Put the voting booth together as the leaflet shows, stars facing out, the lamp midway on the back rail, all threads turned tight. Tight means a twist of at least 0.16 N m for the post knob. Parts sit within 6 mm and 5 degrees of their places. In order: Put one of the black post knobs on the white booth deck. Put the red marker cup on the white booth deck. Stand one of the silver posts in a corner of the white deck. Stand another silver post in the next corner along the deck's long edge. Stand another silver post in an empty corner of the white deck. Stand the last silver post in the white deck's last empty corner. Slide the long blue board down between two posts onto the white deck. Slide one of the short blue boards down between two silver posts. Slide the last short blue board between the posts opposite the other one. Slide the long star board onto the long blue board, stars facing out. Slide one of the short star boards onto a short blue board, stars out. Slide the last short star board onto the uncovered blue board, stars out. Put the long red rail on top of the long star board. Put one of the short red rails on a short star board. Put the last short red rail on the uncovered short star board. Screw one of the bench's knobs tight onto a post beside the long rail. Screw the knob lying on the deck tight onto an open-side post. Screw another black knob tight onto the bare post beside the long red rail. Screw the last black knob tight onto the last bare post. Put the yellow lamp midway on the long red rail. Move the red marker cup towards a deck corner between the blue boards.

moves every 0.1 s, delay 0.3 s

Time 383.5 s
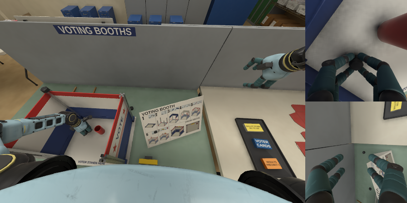C556 R612578335510585552495552415056t519463631i519536631m481536631r481464631e634550238 L386688311501600500566500425006t519511630i519489630m481488630r481512630e386572264

L526422496499507500500
L531420498499508500500
L534421500499508500500
L535421503499508500500
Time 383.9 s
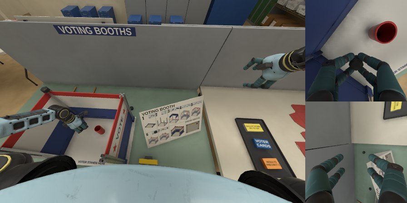C556 R612578335510585552495552415056t519463631i519536631m481536631r481464631e634550238 L388668311500600501564501423006t519511630i519489630m481488630r481512630e381560255

L536422506499508500500
L536422509499507500500
L535422512499507499500
L534422515499507499500
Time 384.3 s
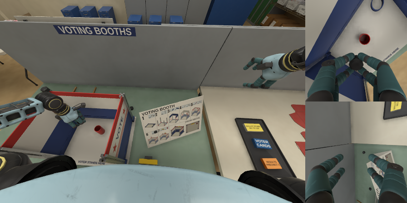C556 R612578336510585552495552415056t519463631i519536631m481536631r481464631e634550238 L398643311499600502557502418006t519511630i519489630m481489630r481512630e379552245

L533422518499507499500
L532422521499506500500
L531426523499506500500
Re500501500 L529432523499506499500e510503548
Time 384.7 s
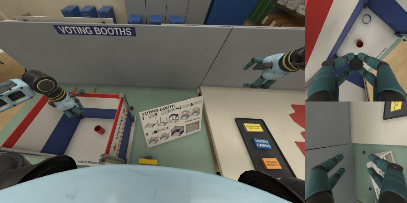C556 R612578336510585552495552415056t519463631i519536631m481536631r481464631e634550238 L409618315499600502550502414006t519511630i519489630m481489630r481512630e379550245

L527445522499506499500
L524461520499505499500
L519477515499504500500
L512488509
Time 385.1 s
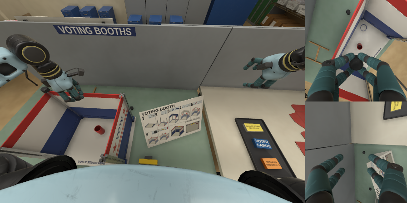C556 R612578336510585552495552415056t519463631i519536631m481536631r481464631e634550238 L419594322499600501544501410006t519511630i519489630m481489630r481512630e381552256

hold
hold
hold
hold
